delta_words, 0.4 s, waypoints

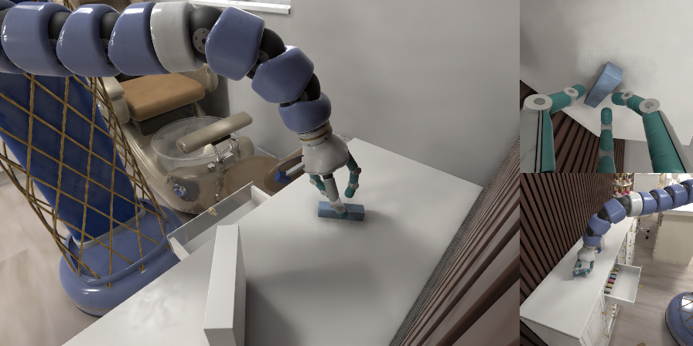R 152 388 409, 40 91 -7, 18 0 98, 36, tips 0 -43 146, 15 9 146, -15 9 147. Camera 1217, -2 62 79, 100 4 0

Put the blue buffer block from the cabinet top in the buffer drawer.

R down 20 away 1 tipaway 0 open 1t500500499i500500500m500500500
